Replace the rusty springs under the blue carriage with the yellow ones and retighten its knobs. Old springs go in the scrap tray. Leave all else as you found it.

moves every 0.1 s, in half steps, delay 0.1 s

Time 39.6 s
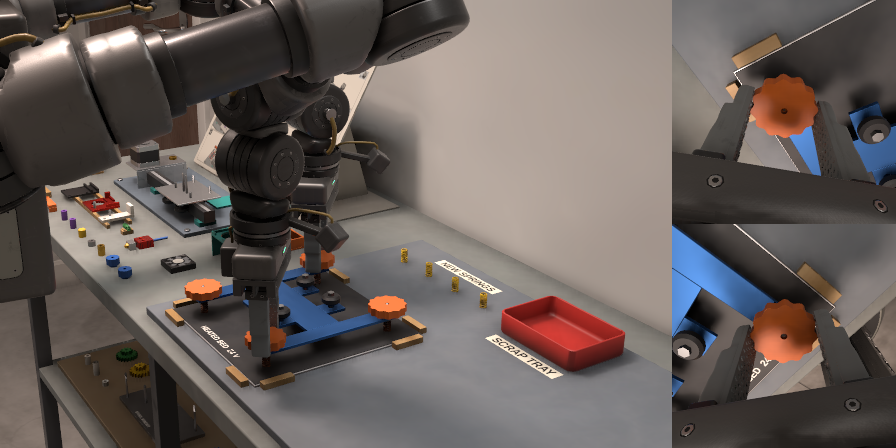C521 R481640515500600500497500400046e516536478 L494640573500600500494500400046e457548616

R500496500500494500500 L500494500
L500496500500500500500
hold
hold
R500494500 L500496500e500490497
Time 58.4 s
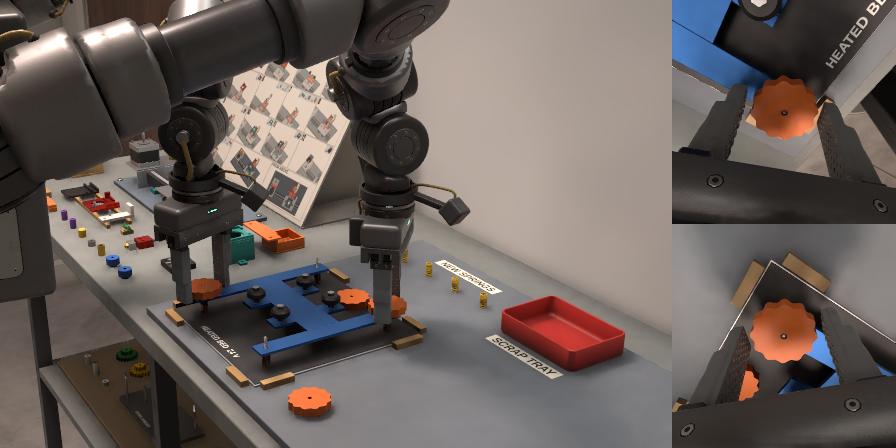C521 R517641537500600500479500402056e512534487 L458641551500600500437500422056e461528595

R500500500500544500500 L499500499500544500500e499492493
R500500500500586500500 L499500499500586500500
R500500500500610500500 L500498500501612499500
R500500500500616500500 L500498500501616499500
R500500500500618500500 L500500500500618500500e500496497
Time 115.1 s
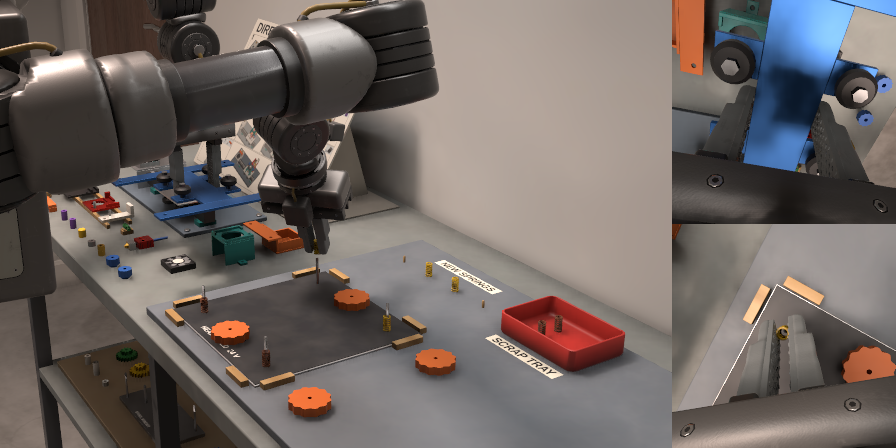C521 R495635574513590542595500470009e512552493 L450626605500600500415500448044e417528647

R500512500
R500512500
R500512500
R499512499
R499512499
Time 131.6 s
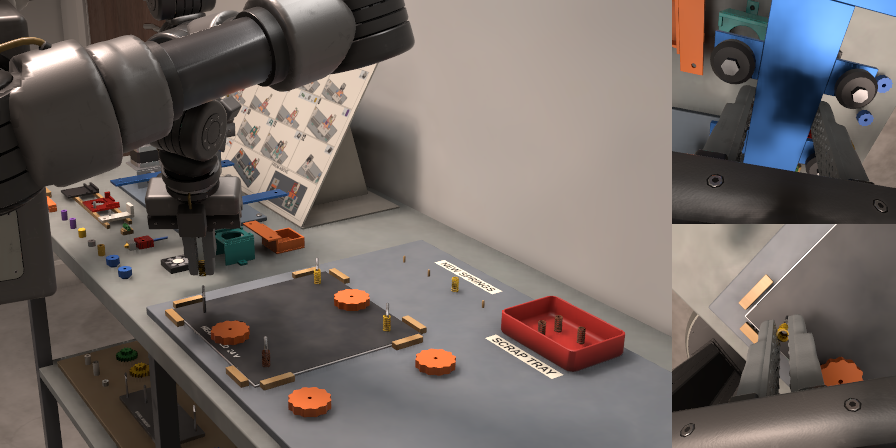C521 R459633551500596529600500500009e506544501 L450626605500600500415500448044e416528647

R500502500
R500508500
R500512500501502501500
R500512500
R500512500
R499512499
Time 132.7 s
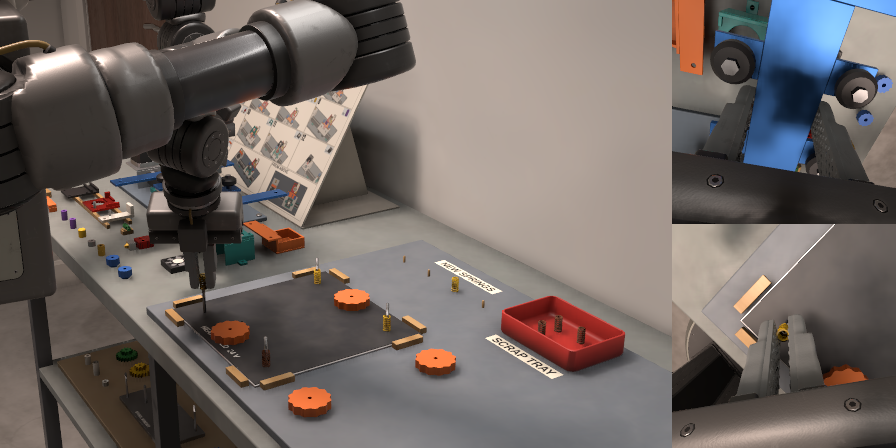C521 R459638552500595530600500499009e507549502 L450626605500600500415500448044e416528647

R501512499
R500512497
R499512499
R500512500
R500512500
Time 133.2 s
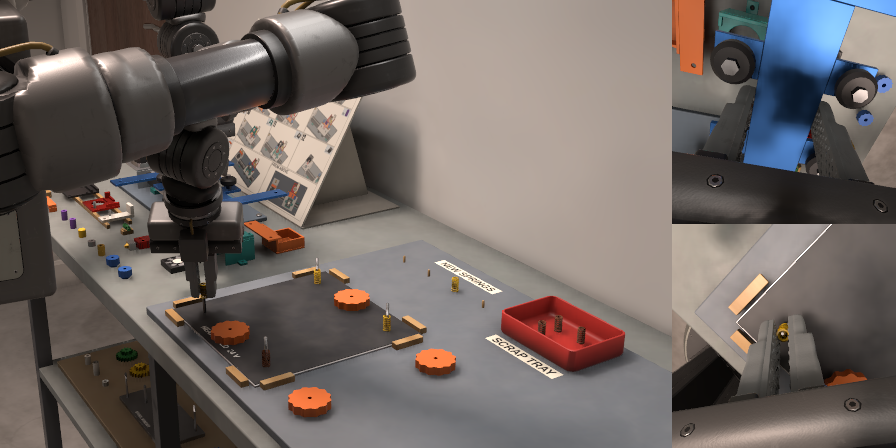C521 R459641551500595530600500499009e507552502 L450626605500600500415500448044e416528647

R500512500
R499512499
R499512499
R500512500
R500512500
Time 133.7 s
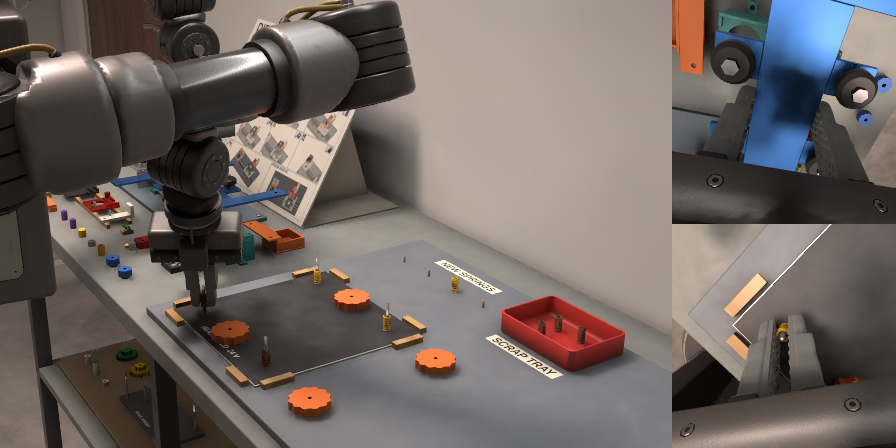C521 R459644551500595530600500500009e507555502 L450626605500600500415500448044e416528647

hold
hold
hold
R499500499500500500517
hold
hold
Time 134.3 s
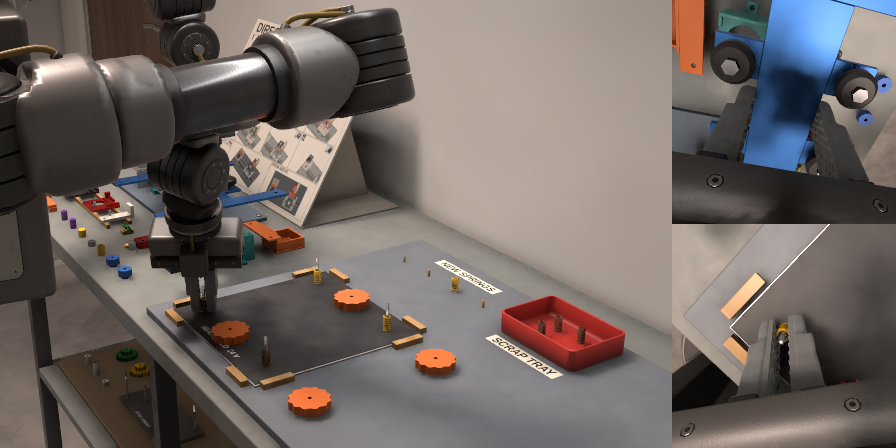C521 R458646551500595530600500499009e507556502 L450626605500600500415500448044e416528647

hold
hold
hold
R500498500
R500494500
R500488500
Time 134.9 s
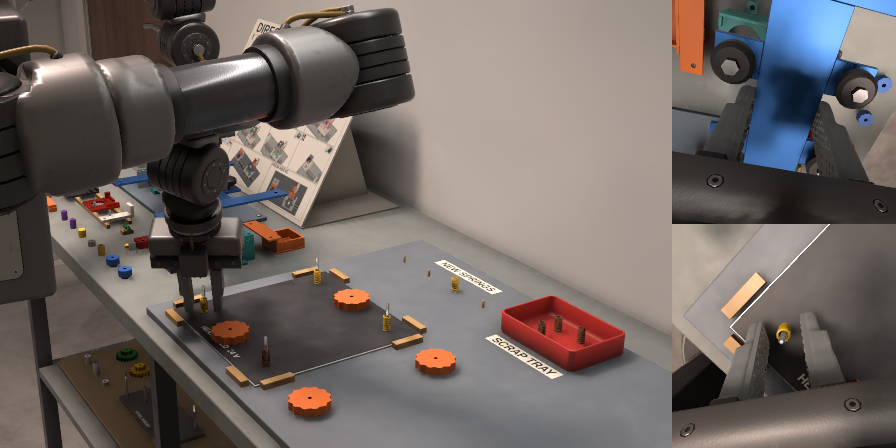C521 R458646552500595530600500499026e507556502 L450626605500600500415500448044e416528647

R501480499
R501472499
R501464499
R504460490
R517464469497504500500e511460475
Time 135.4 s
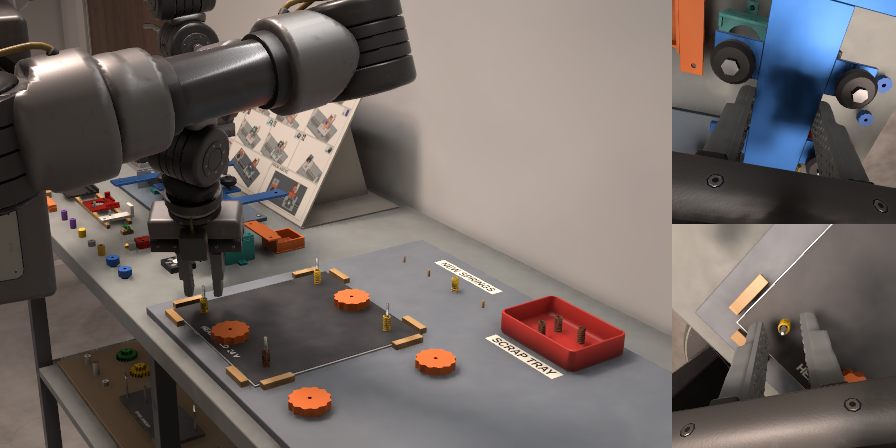C521 R459639551500595530600500499026e507552502 L450626605500600500415500448044e416528647

R533474448494506500500e519462459
R546488430494508500500
R551498418494508500500
R554500413494510500500
R553500411493510501500
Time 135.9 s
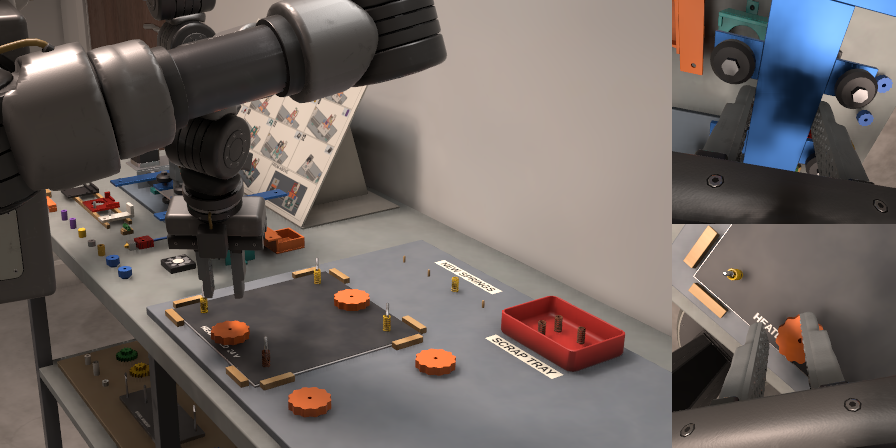C521 R467635538502596527600500494026e513545490 L450626605500600500415500448044e416528647

R553502414493508501500
R549506421493508501500
R540516435494508500500
R527526453494508500500
R513536476e507526484
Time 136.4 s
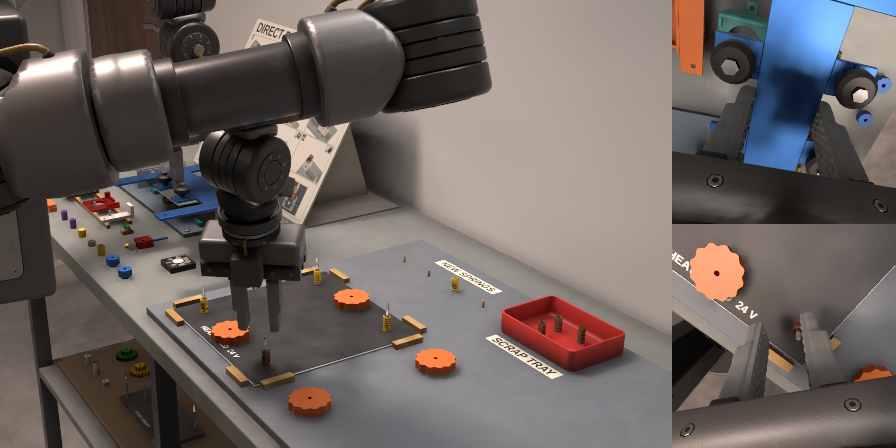C521 R479636518502598522599500487026e521546468 L450626605500600500415500448044e416528647

R504538493
R500534500
R500526500
R500518500
R500510500
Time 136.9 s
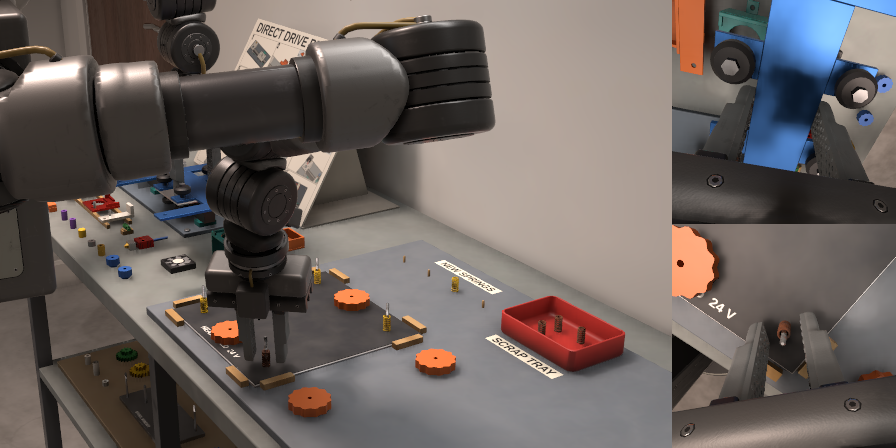C521 R481645515503598520599500485026e522553466 L450626605500600500415500448044e417528647

hold
hold
R500500500500500500481
hold
hold
R499500499
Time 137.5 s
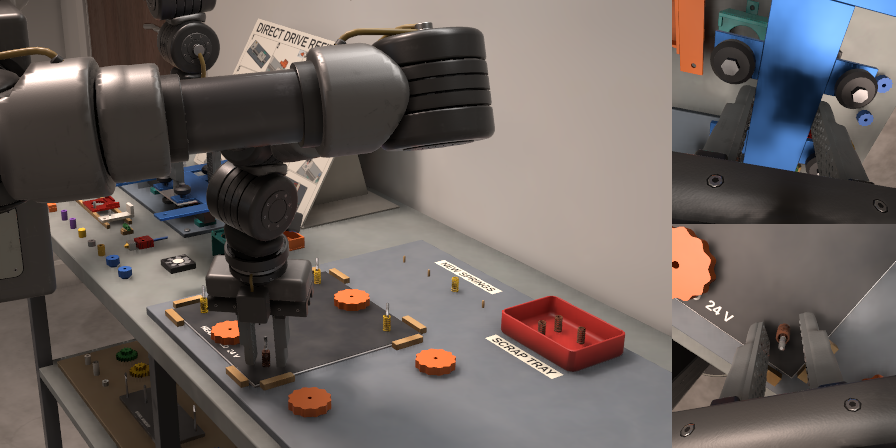C521 R481646515503598520599500485018e522554466 L450626605500600500415500448044e417528647

hold
R499500499500500500496
hold
R500496500
R500490500
R500480500
R500472500
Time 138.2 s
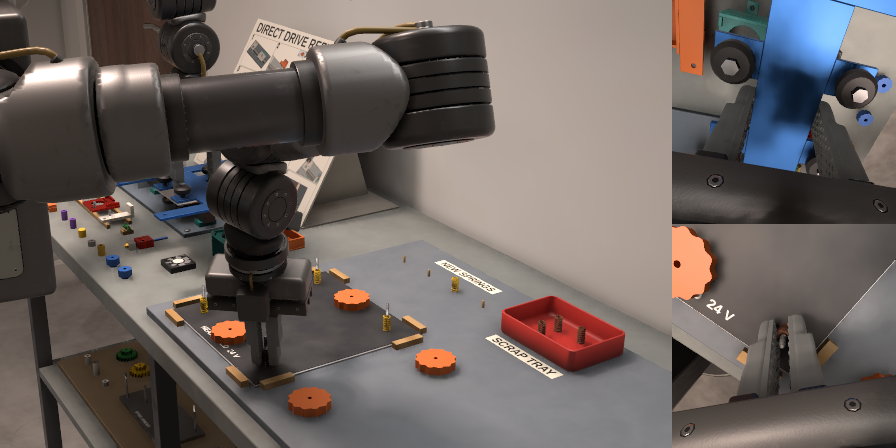C521 R481645515503598520599500485009e522554466 L450626605500600500415500448044e417528647

R500460500
R501450499
R524454502500506500500
R552464507500516500500
R579482509500522500500
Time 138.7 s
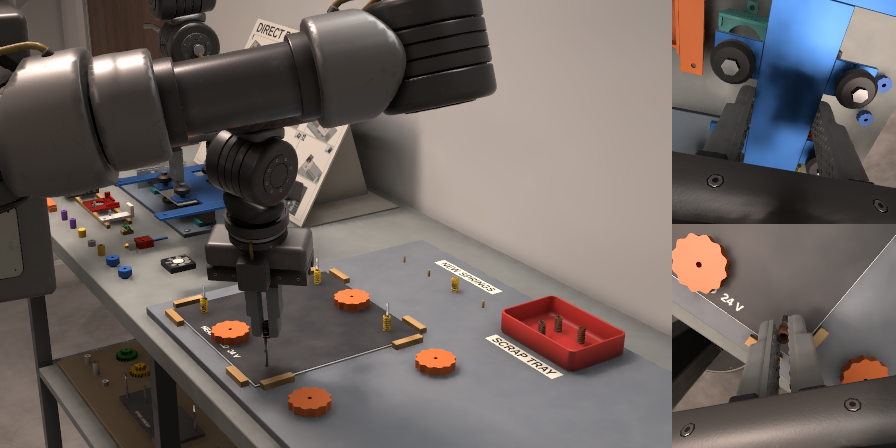C521 R482636515503598520599500484009e521544464 L450626605500600500415500448044e417528647

R600492510500522500500e505494448
R610498512500522500500e503500455
R613498512500522500500e503504463
R610500512501524499500e502504476
R609500510500524497500
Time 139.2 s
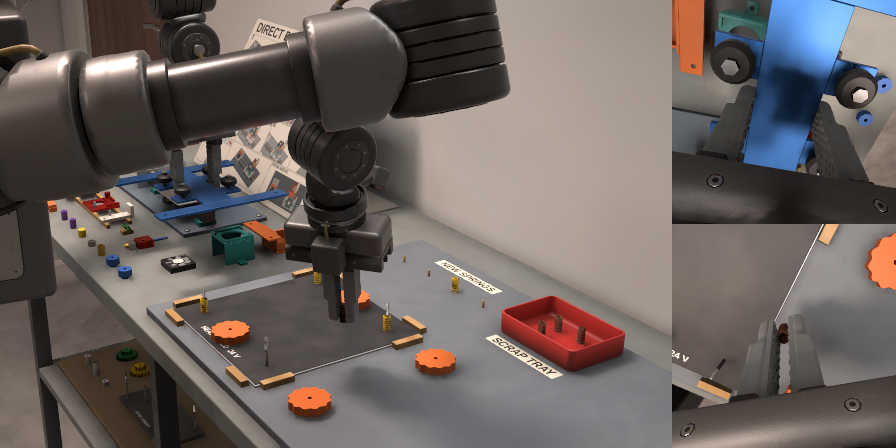C521 R504633518506598519595501467009e522543452 L450626605500600500415500448044e416528647

R610500512500522497500
R610500512500522500500
R610500512500522500500
R610500512501522499500
R609500513500522497500e498504533
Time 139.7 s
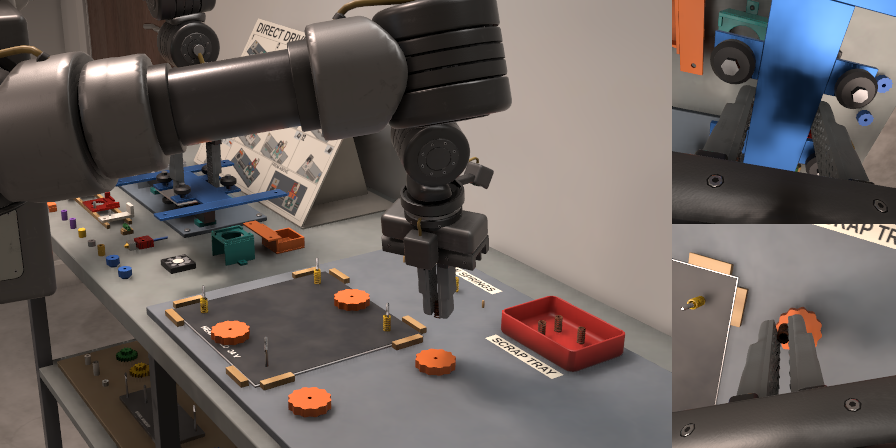C521 R534633521509598517585501448009e523545452 L450626605500600500415500448044e416528647

R609500513500522497500e497502545
R609500513500522497500
R606506513500524500500
R586522510500524500500
R561536507500522497500
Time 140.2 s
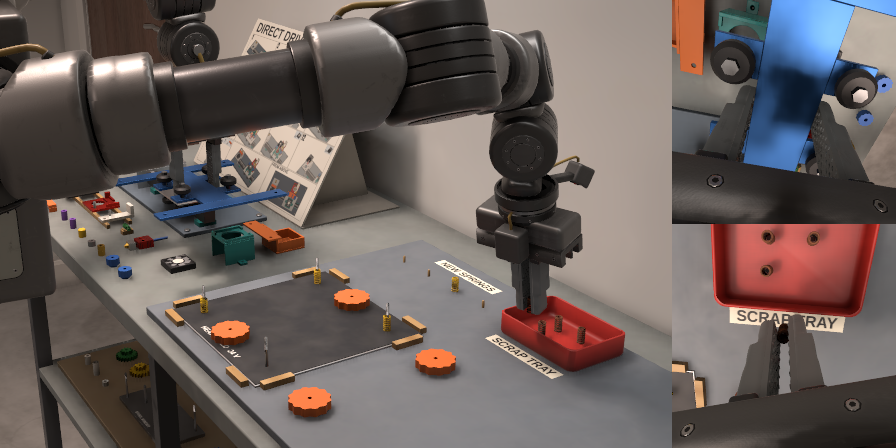C521 R559633523513598515575501434009e522548463 L450626605500600500415500448044e416528647

R530544504500514497500
R510540501
R500534500
R497528500
R499520501
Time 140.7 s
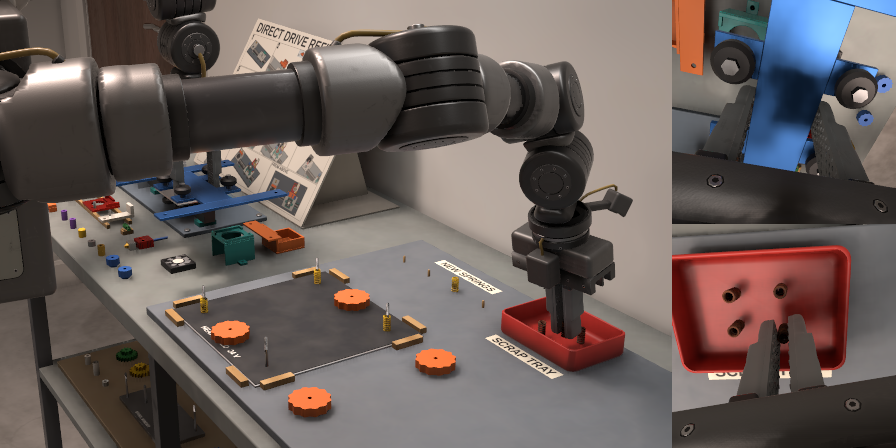C521 R570643525515598513566500425009e521556471 L450626605500600500415500448044e416528647

R500512500
R500506500
hold
hold
R499500499500502500511
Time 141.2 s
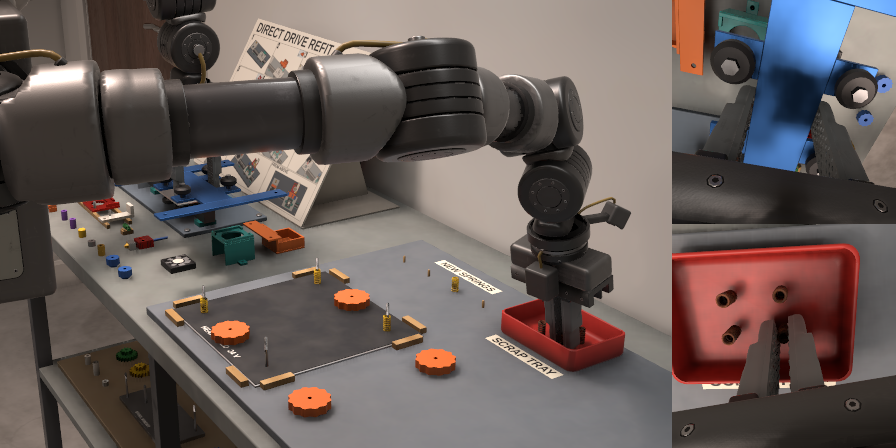C521 R570646525515598513566500425009e521558471 L450626605500600500415500448044e416528647

hold
R500500500500500500500
hold
hold
R499496499
R499492499
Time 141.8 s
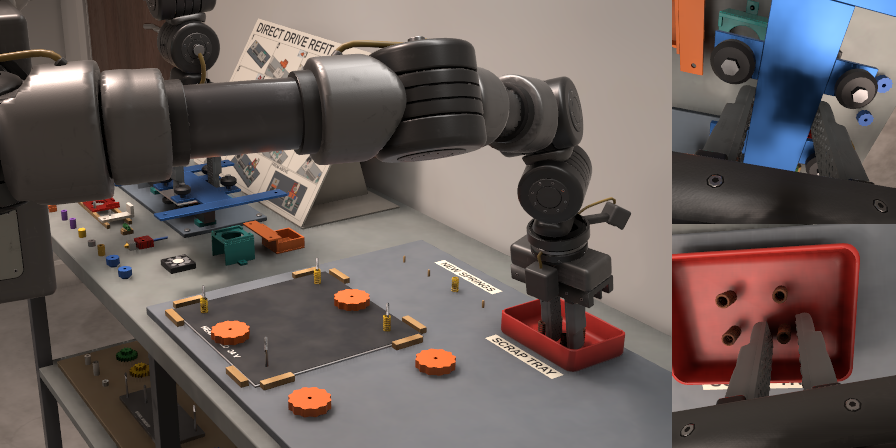C521 R570646525515598513566500425020e521558471 L450626605500600500415500448044e416528647

R500486500
R500480500
R500472500
R499466501
R487468518500492500500
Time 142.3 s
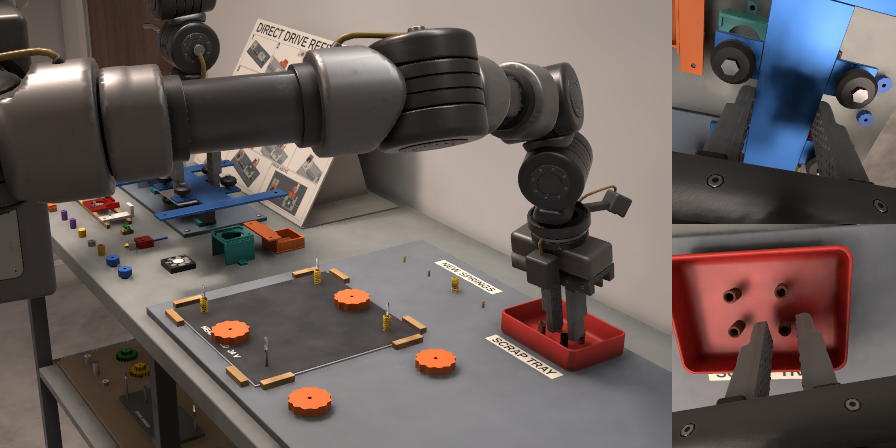C521 R570641525515598513566500425020e521556471 L450626605500600500415500448044e416528647

R472474539499482501500e491476525
R459486563497476503500e484480549
R451494579499474501500
R446504585499472501500
R443506585499472501500
